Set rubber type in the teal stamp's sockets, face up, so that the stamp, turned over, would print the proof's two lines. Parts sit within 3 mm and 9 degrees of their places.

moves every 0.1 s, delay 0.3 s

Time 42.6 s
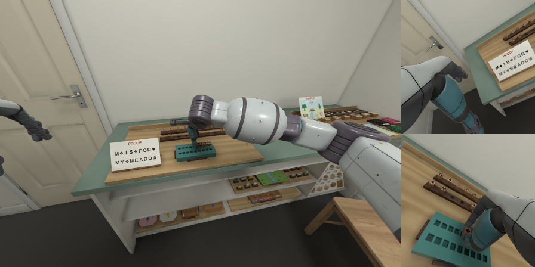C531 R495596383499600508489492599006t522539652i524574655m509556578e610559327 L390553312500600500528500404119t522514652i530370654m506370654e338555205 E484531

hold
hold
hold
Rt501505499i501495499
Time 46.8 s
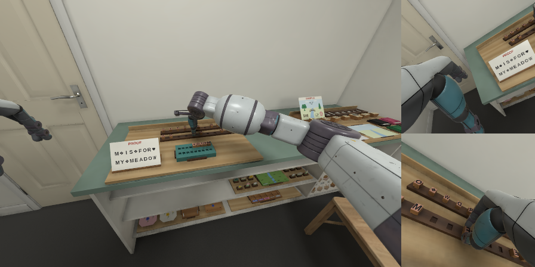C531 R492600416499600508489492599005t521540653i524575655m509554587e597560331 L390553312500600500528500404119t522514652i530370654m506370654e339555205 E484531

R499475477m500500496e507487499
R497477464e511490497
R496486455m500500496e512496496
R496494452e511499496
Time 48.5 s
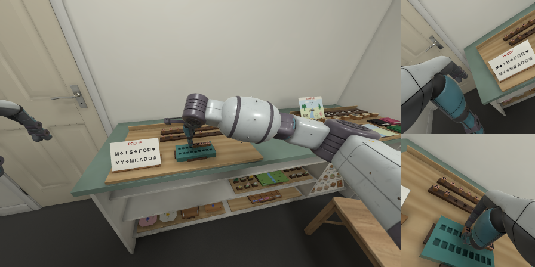C531 R490594382499600508489491599005t521540653i524575655m509555579e606558329 L390553312500600500528500404119t522514652i530370654m506370654e339555205 E484531

R500506499
R500507499
R500506500t502511497m500501500
R500505500
R500505500
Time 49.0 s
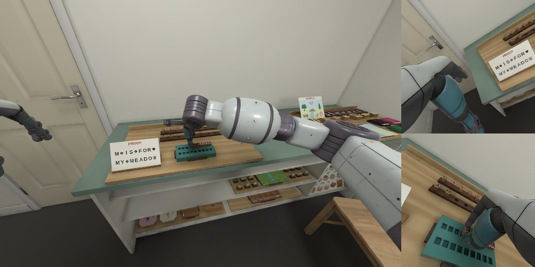C531 R490596382499600508489492599005t521540653i524575655m509555579e606559328 L390553312500600500528500404119t522514652i530370654m506370654e339555205 E484531

R500504500
hold
R500500500
hold
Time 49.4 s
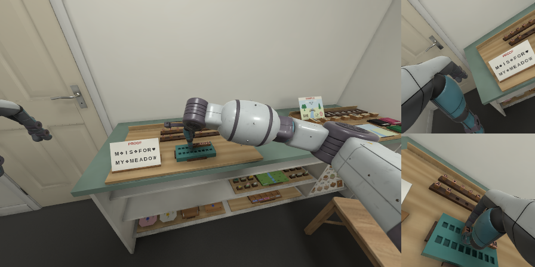C531 R490598382499600508489491599005t522540653i524576655m509556578e606560328 L390553312500600500528500404119t522514652i530370654m506370654e338555205 E484531

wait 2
R500501500t501505499i500495499
Rt499500500i500499500
R500501500t500499500i500501500
hold
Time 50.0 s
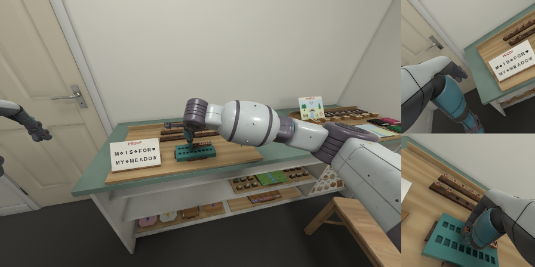C531 R490598382499600508489491599005t522540653i524576655m509556578e606560328 L390553312500600500528500404119t522514652i530370654m506370654e339555205 E484531

Rt500499500i500501500
R500499500i500501500
R500498500t501496500i500504500
R500496500
R500491500t500497500m500499503
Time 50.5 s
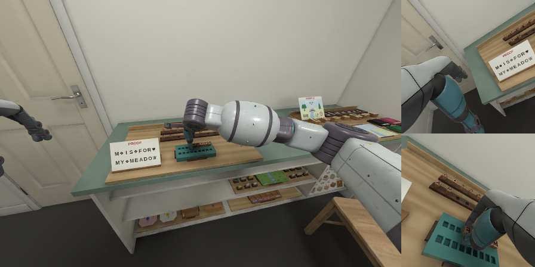C531 R490598382499600508489492599008t521538653i524578655m509556579e606561328 L390553312500600500528500404119t522514652i530370654m506370654e339555205 E484531

R501487502i499501500m500499507
R506485512m500500507e503490500
R513487525m500500507e506488499
R520490537m499501505
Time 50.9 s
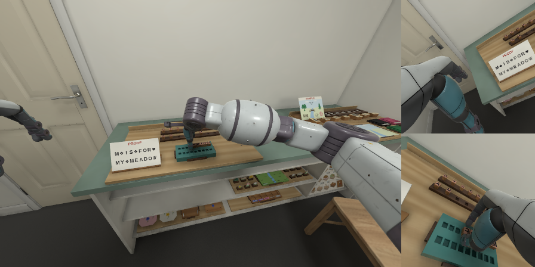C531 R490596382499600508489492599013t522535653i524581655m509555580e606559328 L390553312500600500528500404119t522514652i530370654m506370654e339555205 E484531

R523495544m500500503
R525496548m500500503
R525498548
R525499547m500500502e503497499
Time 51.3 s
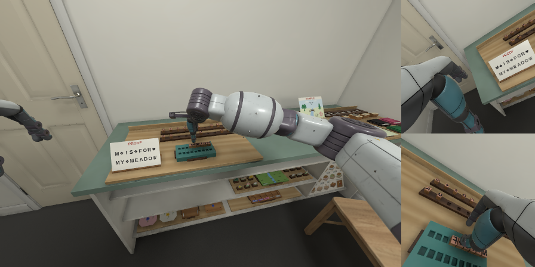C531 R495591391499600508489492599014t522535653i523581655m509555588e608556328 L390553312500600500528500404119t522514652i530370654m506370654e339555205 E484531

R525501547m500500502e501496500
R525501548e499497501
R524503548m500499502e497500501
R523505547e493501503
